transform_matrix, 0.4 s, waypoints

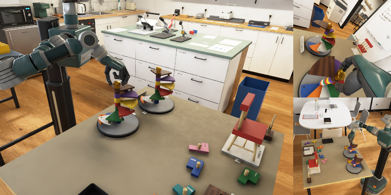R 407 -286 236, 1 0 -100, 94 35 1, 40, tips 15 19 124, 24 74 125, 7 75 125, -10 40 66, -22 39 59. Base. Camera 702 -1096 623, -16 86 -48, 98 21 4
matrix: -0.353 0.936 0.011 0.407 0.936 0.353 0.000 -0.286 -0.004 0.010 -1.000 0.236; gripper: 0.040; thumb: 0.015 0.019 0.124; index: 0.024 0.074 0.125; middle: 0.007 0.075 0.125; ring: -0.010 0.040 0.066; little: -0.022 0.039 0.059
base: 0.000 0.000 0.000

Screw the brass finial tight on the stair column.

matrix: -0.351 0.936 0.009 0.407 0.936 0.351 0.000 -0.286 -0.003 0.009 -1.000 0.236; gripper: 0.027; thumb: 0.015 0.024 0.124; index: 0.024 0.065 0.125; middle: 0.007 0.068 0.125; ring: -0.010 0.041 0.066; little: -0.021 0.039 0.058
